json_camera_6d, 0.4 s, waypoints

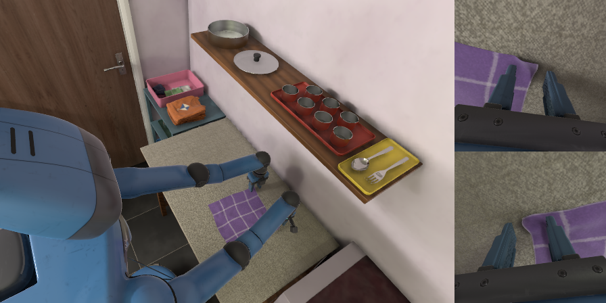R 237 340 1215, -8 66 75, -89 30 -35, 44. L 143 183 1346, -7 66 75, 89 -30 35, 40. Base. Camera 1147, 7 -66 -75
{"right": {"position": [0.237, 0.340, 1.215], "rotation": [0.459, 0.692, -0.558, -0.885, 0.303, -0.353], "gripper": 0.044}, "left": {"position": [0.143, 0.183, 1.346], "rotation": [-0.457, -0.689, 0.563, 0.887, -0.303, 0.349], "gripper": 0.040}, "base": [0.000, 0.000, 0.000]}

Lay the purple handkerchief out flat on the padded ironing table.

{"right": {"position": [0.236, 0.351, 1.228], "rotation": [0.459, 0.686, -0.564, -0.885, 0.301, -0.355], "gripper": 0.044}, "left": {"position": [0.137, 0.192, 1.359], "rotation": [-0.457, -0.689, 0.563, 0.887, -0.302, 0.350], "gripper": 0.040}, "base": [0.000, 0.000, 0.000]}
